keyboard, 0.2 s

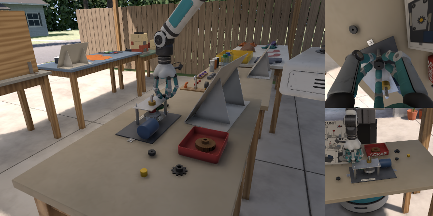R 5 331 989, 0 100 0, -26 0 -97, 34, tips 0 -25 147, 24 -8 147, 14 20 147, -15 20 146, -24 -8 147. Camera 438, -1 37 93, 100 3 0

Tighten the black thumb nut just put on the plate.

> q22 x1 thumb 0 2 0 index -2 0 0 middle -1 -1 0 ring 1 -2 0 little 2 1 0
